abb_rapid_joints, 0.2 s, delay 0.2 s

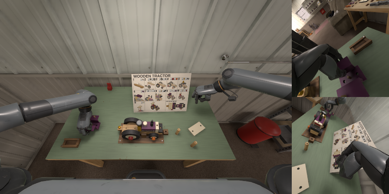R joints 61 90 -78 103 129 -46 -64, 522 -322 1013, 0 0 -100, 34 94 0, 0, tips 24 44 81, 23 47 124, 6 44 75, -13 40 67. L joints 46 74 -73 102 97 -93 -144, 396 370 897, 2 3 -100, 100 -2 1, 32, tips 17 -23 124, 26 -71 125, 6 -71 124, -13 -42 57. Torso joints 776. Base. Head 0 50. Camera 127 0 1527, 64 0 -77, 0 -100 0
T_ROB_R: MoveAbsJ [61.4,89.7,-77.8,102.9,129.5,-45.9,-63.7], vmax, fine, tool0;
T_ROB_R: g_MoveTo 0.0;
T_ROB_R: Set_thumb [23.8,44.2,80.6];
T_ROB_R: Set_index [23.5,47.3,123.9];
T_ROB_R: Set_middle [5.6,43.7,75.0];
T_ROB_R: Set_ring [-13.1,40.3,66.9];
T_ROB_L: MoveAbsJ [45.7,73.6,-73.4,102.3,96.6,-92.6,-144.3], vmax, fine, tool0;
T_ROB_L: g_MoveTo 31.9;
T_ROB_L: Set_thumb [16.6,-23.0,123.5];
T_ROB_L: Set_index [25.7,-71.3,124.6];
T_ROB_L: Set_middle [5.6,-71.5,124.3];
T_ROB_L: Set_ring [-13.5,-41.9,56.8];
Set_torso [776.2];
Set_base [0.0,0.0,0.0];
Set_head [0.1,50.0];

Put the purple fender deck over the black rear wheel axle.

T_ROB_R: Set_thumb [23.6,43.7,80.0];
T_ROB_R: Set_index [23.5,46.6,123.6];
T_ROB_R: Set_middle [5.6,44.1,75.3];
T_ROB_R: Set_ring [-13.0,39.6,67.1];
T_ROB_L: MoveAbsJ [45.8,75.6,-69.0,103.1,106.0,-90.8,-130.8], vmax, fine, tool0;
T_ROB_L: g_MoveTo 17.3;
T_ROB_L: Set_thumb [17.9,-40.0,119.5];
T_ROB_L: Set_index [24.8,-63.0,122.9];
T_ROB_L: Set_middle [5.6,-63.6,122.1];
T_ROB_L: Set_ring [-13.2,-41.1,57.2];
Set_base [0.1,0.0,0.0];
Set_head [0.1,50.1];
